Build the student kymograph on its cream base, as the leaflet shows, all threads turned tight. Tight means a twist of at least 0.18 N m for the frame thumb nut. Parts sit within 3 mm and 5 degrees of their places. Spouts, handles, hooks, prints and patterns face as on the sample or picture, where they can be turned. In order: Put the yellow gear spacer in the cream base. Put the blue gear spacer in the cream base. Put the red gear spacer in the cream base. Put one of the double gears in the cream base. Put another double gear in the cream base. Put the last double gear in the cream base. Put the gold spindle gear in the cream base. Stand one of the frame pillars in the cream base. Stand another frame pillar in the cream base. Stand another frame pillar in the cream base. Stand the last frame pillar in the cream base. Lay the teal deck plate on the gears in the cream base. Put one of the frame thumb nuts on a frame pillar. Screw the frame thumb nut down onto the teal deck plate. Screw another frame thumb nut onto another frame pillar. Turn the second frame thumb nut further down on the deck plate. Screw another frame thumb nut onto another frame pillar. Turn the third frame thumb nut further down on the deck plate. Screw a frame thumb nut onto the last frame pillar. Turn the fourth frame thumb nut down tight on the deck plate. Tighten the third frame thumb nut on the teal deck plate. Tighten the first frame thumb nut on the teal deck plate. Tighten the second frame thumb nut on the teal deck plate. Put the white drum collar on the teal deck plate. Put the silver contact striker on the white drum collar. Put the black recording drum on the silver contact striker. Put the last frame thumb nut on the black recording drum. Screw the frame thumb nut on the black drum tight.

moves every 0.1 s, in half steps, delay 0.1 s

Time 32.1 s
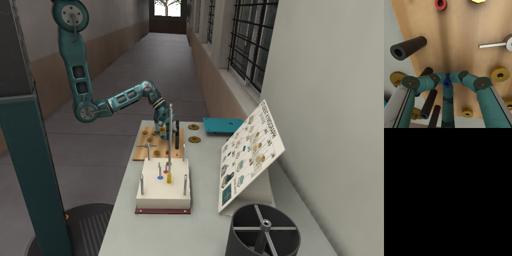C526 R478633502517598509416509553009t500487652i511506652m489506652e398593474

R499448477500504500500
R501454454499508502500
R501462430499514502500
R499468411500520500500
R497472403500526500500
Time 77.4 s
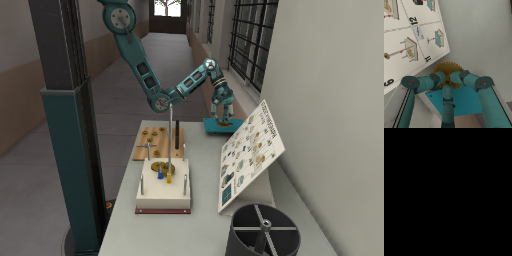C526 R539607497514599502439507579011t500487652i511507651m487507652e467586490

R426486415500504502500m513491492
R428486415500508500500m513491492
R430484415498514500500m513491492
R433484412498522502500m513491492
R435484410498534502500m513491492
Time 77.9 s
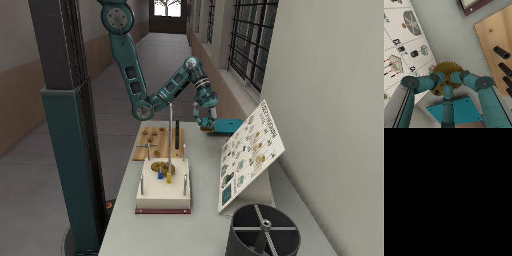C526 R517603472515599501447508585011t500487652i511507651m487507652e451592480

R438486409498544500500m513491492
R438494409498546500500m512490492
R437504411498542500500m512490492
R435514412500538500500m512490492
R435520412500536500500m512490493
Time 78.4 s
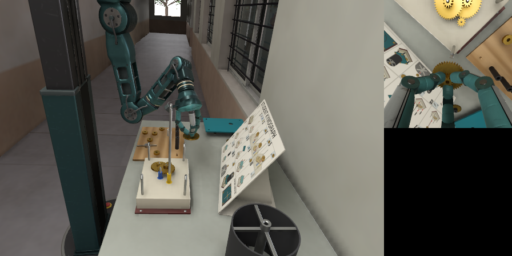C526 R502601450515599495479508597011t500487652i511507651m487507652e444593477

R435524412498534500500m512490493
R435524414498534502500m512490492
R438526419498532502500m512490492
R446526427498528500500m512490492
R462522447498520500500m512490492
